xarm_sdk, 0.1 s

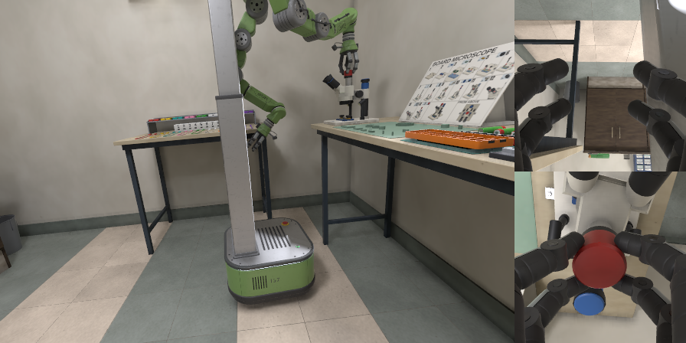R 533 117 1090, 1 0 -100, -6 100 0, 22, tips 19 -19 145, 18 19 145, -18 15 145, -18 -16 144. L -13 205 732, -67 8 -74, -11 -99 0, 50, tips 18 33 147, 18 -33 147, -18 -33 147, -18 33 147. Base. Camera -150 -1167 943, 11 96 -26, 99 -14 -8
right.set_servo_cartesian([532.5, 117.3, 1089.6, -179.8, 0.7, -176.3])
right.set_gripper_position(146)
right.move_thumb(19.0, -19.0, 144.9)
right.move_index(18.4, 18.7, 145.0)
right.move_middle(-18.4, 15.4, 144.9)
right.move_ring(-18.4, -16.2, 144.3)
left.set_servo_cartesian([-12.6, 204.9, 731.8, -179.7, 42.2, -6.0])
left.set_gripper_position(336)
left.move_thumb(18.4, 33.0, 146.5)
left.move_index(18.4, -32.8, 146.9)
left.move_middle(-18.4, -32.8, 146.9)
left.move_ring(-18.4, 32.8, 146.9)
base.move(0.0, 0.0, 0.0)

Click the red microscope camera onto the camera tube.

right.set_servo_cartesian([531.7, 116.1, 1078.4, -179.6, 0.2, -176.3])
right.set_gripper_position(47)
right.move_thumb(18.3, 4.1, 134.1)
right.move_index(21.4, -16.4, 126.1)
right.move_middle(-15.4, -12.6, 131.9)
right.move_ring(-15.4, 12.8, 128.6)
left.set_servo_cartesian([-12.3, 205.0, 731.8, -179.8, 42.2, -6.0])
left.set_gripper_position(338)
left.move_thumb(18.4, 32.9, 146.5)
left.move_index(18.4, -33.1, 147.0)
left.move_middle(-18.4, -33.1, 147.0)
left.move_ring(-18.4, 33.1, 147.0)
base.move(-0.1, 0.0, 0.0)
